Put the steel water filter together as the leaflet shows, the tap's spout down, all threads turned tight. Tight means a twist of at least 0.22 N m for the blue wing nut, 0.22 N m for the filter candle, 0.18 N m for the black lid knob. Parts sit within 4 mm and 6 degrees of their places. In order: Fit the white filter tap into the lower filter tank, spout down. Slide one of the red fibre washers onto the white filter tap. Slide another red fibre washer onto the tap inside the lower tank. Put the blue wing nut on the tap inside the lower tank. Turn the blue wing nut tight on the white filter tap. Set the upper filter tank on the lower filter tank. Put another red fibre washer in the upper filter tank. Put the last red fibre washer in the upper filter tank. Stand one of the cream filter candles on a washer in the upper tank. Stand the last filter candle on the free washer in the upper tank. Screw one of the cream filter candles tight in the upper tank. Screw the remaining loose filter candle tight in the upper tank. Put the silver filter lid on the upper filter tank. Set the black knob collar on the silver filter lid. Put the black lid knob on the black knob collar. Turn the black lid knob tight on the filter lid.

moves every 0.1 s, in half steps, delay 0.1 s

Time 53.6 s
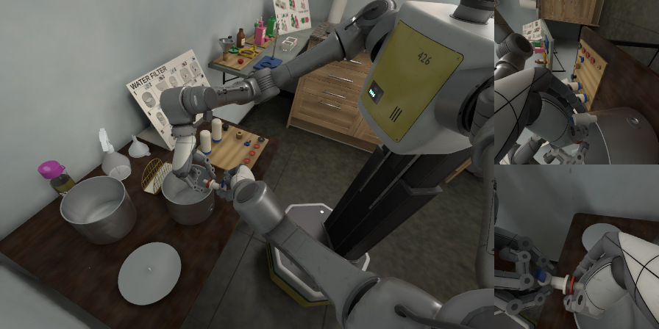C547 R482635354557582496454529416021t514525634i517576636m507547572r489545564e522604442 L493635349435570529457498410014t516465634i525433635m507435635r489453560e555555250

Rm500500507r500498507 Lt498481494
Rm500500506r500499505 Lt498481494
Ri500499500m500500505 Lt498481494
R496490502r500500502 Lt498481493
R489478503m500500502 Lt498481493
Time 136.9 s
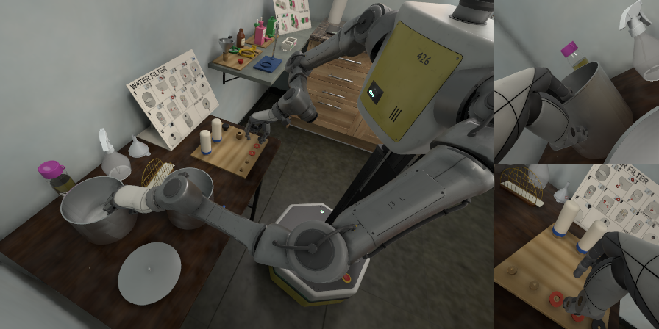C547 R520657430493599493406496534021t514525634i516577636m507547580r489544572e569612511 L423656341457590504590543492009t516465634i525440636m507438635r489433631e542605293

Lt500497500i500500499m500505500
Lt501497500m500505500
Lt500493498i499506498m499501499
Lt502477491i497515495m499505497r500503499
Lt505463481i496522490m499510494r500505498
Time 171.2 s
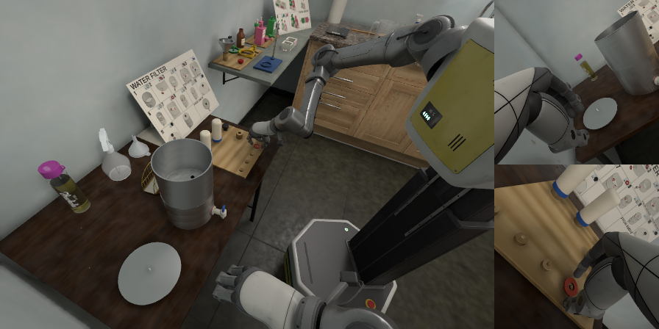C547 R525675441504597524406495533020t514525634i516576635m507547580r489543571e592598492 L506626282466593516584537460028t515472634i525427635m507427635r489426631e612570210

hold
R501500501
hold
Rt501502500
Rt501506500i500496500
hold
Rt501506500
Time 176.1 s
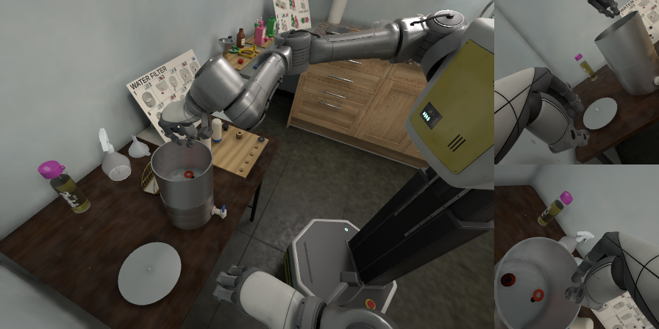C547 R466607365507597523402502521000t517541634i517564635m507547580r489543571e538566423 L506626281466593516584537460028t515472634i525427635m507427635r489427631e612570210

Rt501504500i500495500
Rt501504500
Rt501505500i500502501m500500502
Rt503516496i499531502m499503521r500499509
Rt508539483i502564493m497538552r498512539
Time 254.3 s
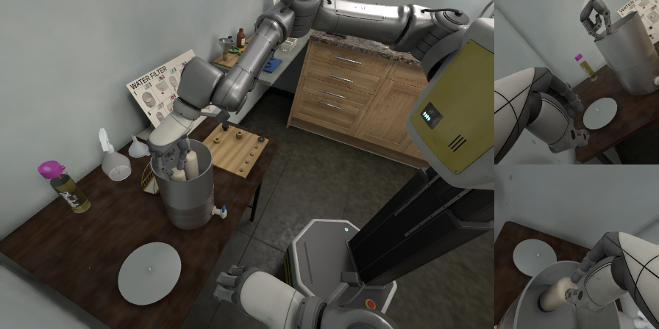C547 R462617350500600501416501445003t516537634i517565635m507547576r489545567e537544432 L506626282466593516584537460028t515472634i525427635m507427635r489427631e612570210

R504510501499614501500t500505499e495540446
R504510501499620501500e493522415
R504510501500620503500
R504510501501620501500
R503510500501610501500
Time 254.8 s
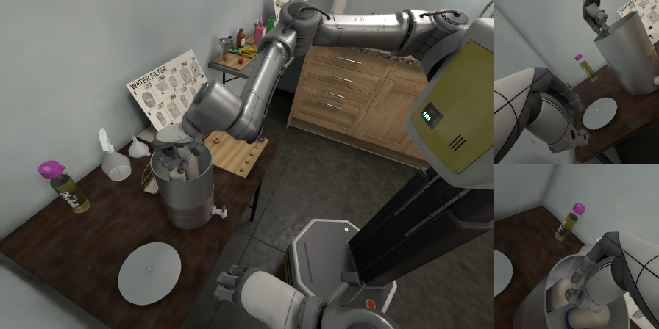C547 R462617350500600499411500545003t516537634i517564635m507547576r489545567e536551412 L506626282466593516584538460028t515472634i525427635m507427635r489426631e612570210

R504510501501588501500e520524375
R504510501501572501500t500506498m500500499e527512381
R503510503503564500500t500506498e541510366
R503502500501548501500t500506498e543510385
R504490498t500506498
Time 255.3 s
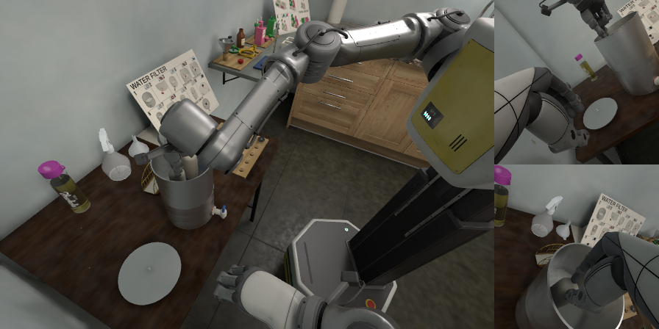C547 R462617350501600500455500589003t516537634i517564635m507547575r489545567e543553383 L506626282466593516584538460028t515472634i525427635m507427635r489427631e612570210

R504486501t500505499
R504488504t500502500
Rt499502500i500498500
R507494504t499503499i500497499r500500499
Rt499494501i499506502m500500506r500499504
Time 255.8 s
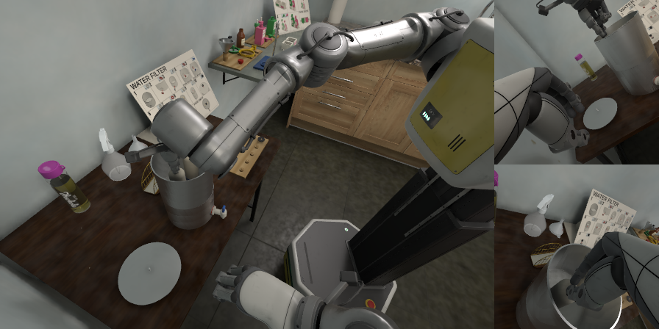C547 R462615349500600500457500590000t517543632i518558633m507547575r489545567e543551382 L506626282466593516584537460028t515472634i525427635m507427635r489427631e612570210

Rt499493502
R503500506500484500500m500499504
R503500506500458500500m499500501r500500502
R505498507500440500500
R506498505499432499500e476470592
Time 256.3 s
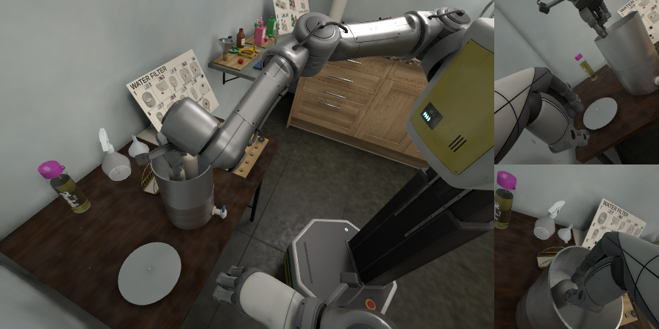C547 R462615350500600501436499577004t516536634i517565635m507547580r489544571e539547396 L506626282466593516584537460028t515472634i525427635m507427635r489426631e612570210

R503498503499414499500e482472600
R503498500499394499500
R503498503499382499500e494482616
R504500504499380499500
R503496503497380500500e504494582
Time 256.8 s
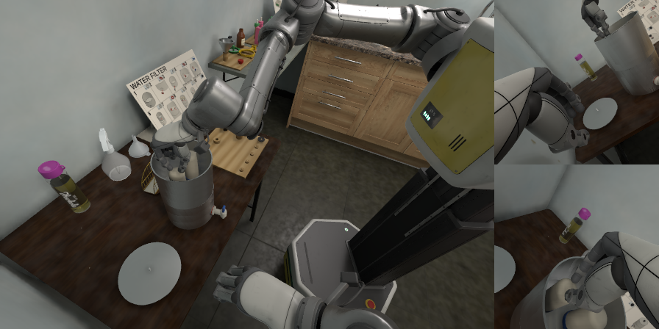C547 R462616350500600502400500495004t516536634i517565635m506547580r489544572e536541423 L506626282466593516584537460028t515472634i525427635m507427635r489427631e612570210

R503496500496384499500e505484551
R501496501496400499500
R500494500497418500500
R499494501499426501500
R500494500499424501500e496568483 Le496504502
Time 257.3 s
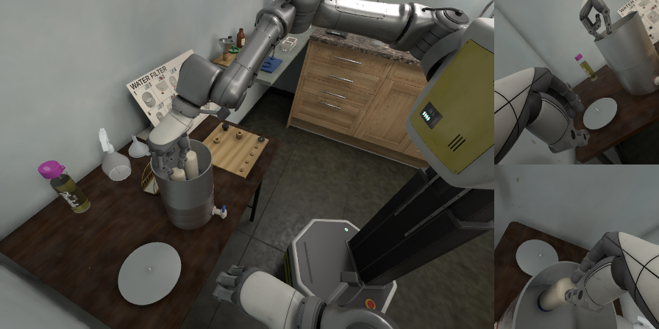C547 R462615349499600501444501417004t516536634i517565635m506547580r489544572e537540430 L506626281466593516584537460028t515472634i525427635m507427635r489427631e612570210

R501496501500420500500e495598461
R504500504499420499500e497600427
R507508504499444499500
R509514502
R506510503
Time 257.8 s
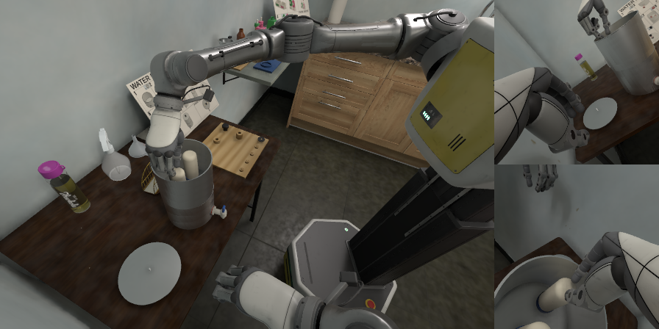C547 R462617349500600500487500401004t516536634i517565635m506547580r489544572e537557421 L506626282466593516584537460028t515472634i525427635m507427635r489427631e612570210

R504510504501504499500
R503508506501532499500
R502508504501566501500
R503508506501584501500
R504508504499584501500i499500500e502478540
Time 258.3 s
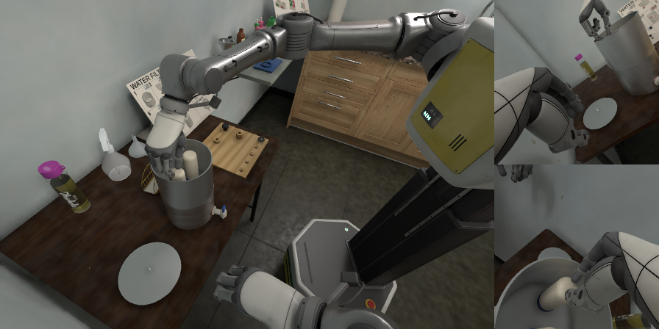C547 R462617350500600501451501413003t516537634i517566635m506547580r489544572e537555431 L506626282466593516584537460028t515472634i525427635m507427635r489427631e612570210

R504508501497582500500
R504508501499588501500
R504510501499602501500
R504508501499614501500
R504508501499620501500e495520417
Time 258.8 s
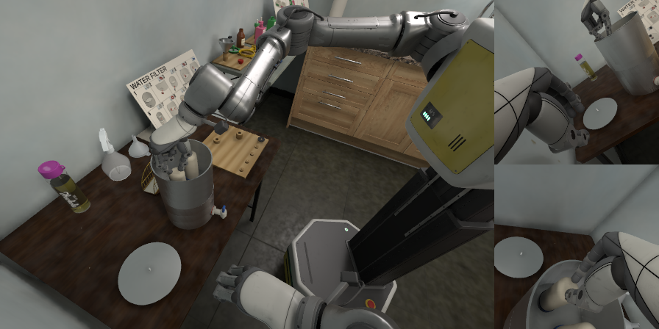C547 R462617350501600499400501491004t516536634i517565635m506547580r489544572e537556429 L506626282466593516584537460028t515472634i525427635m507427635r489426631e612570210

R503508500501620501500e498516390
R503508500503620503500i500499501e507516371
R504508498503610503500e515520362
R504508498503588503500e521516373
R504510501501570501500i499501500e523506383
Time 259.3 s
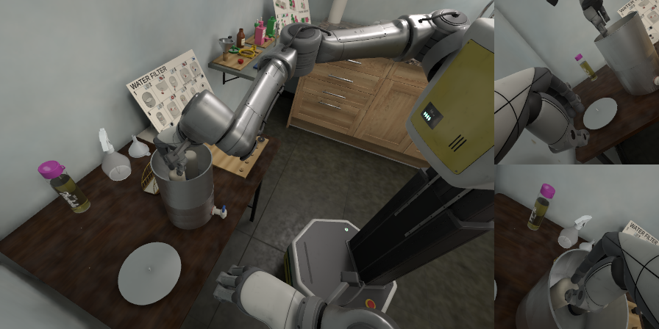C547 R462617350500600500433500574004t516536634i517564636m506547580r489544572e538558401 L506626282466593516584537460028t515472634i525427635m507427635r489427631e612570210

R503510500501562501500e534496377
R503504500501552501500e541494375
R504492498501530501500
R503484500
hold
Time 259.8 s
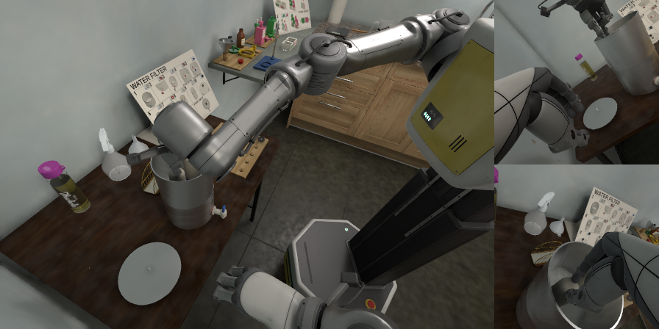C547 R462616349501600500458500591004t516536634i517565636m506547580r489544572e544556382 L506626281466593516584537460028t515472634i525427635m507427635r489427631e612570210

Ri500500499
hold
R507494504
R506496503500490500500e494492513
R504498504500466500500e475480566
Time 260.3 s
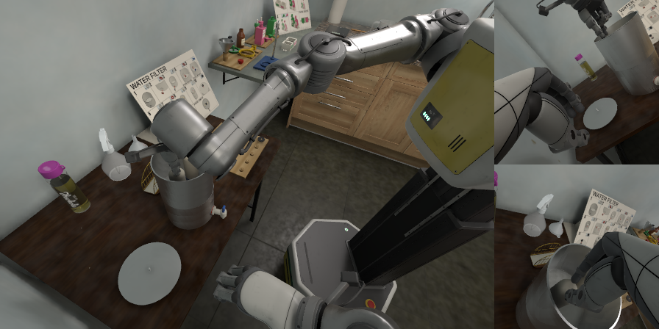C547 R462615349500600501455500589004t516536634i517564635m506547580r489544572e543554384 L506626281466593516584537460028t515472634i525427635m507427635r489427631e612570210

R503500508500446500500
R505500507500438500500
R504498504497424500500e479478597
R503498500499402499500
R501498501499386499500
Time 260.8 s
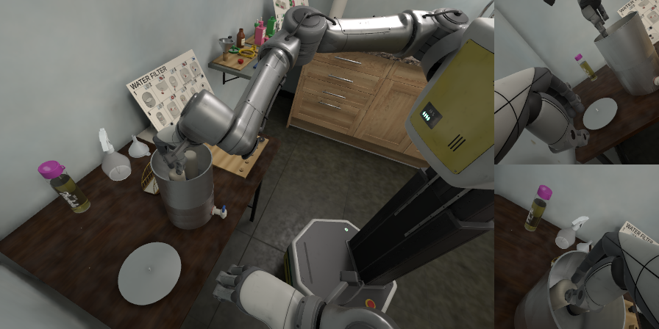C547 R462615349500600502406499535004t516536634i517564635m506547580r489544572e536548411 L506626282466593516584537460028t515472634i525427635m507427635r489427631e612570210

R503500503499380499500e498490609
R502498504497382497500
R503496503497384497500
R501496501496394499500e505484537 Le494502500
R500496500496408502500
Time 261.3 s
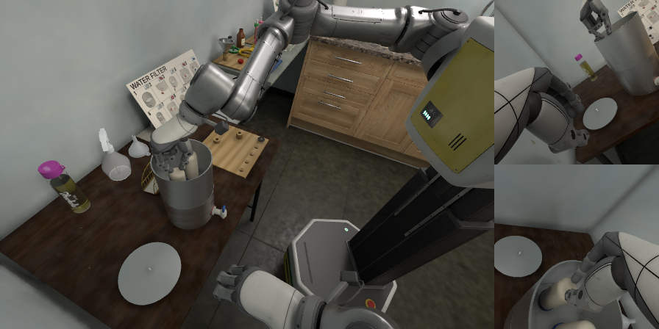C547 R462616350501600502416502446004t516536634i517564635m506547580r489544572e537544432 L506626282466593516584537460028t515472634i525427635m507427635r489427631e612570210

R499494501496420502500
R499494501497424500500
R500494500500422500500e498566460
R501496501500418500500e498584431
R504504504499434499500
